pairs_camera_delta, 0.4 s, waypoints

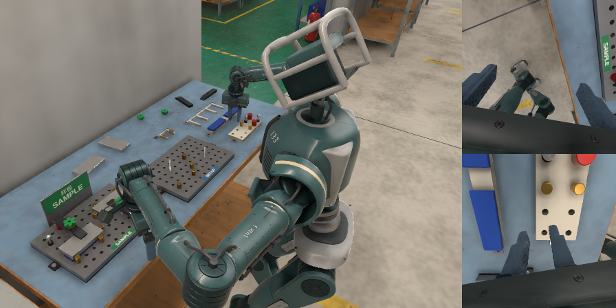R 15 -160 1652, -4 80 60, 96 21 -21, 28. L -221 215 944, -4 80 60, -46 -55 70, 110. Base. Camera 941, 5 -80 -60

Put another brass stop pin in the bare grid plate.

R: position x=+36 y=-7 z=+46 rotation rx=-0.4 ry=+11.1 rz=+8.2 | L: position x=+0 y=+0 z=+0 rotation rx=+0.0 ry=+0.1 rz=+0.0 | base forward=+0 left=+0 turn_left=+0.0
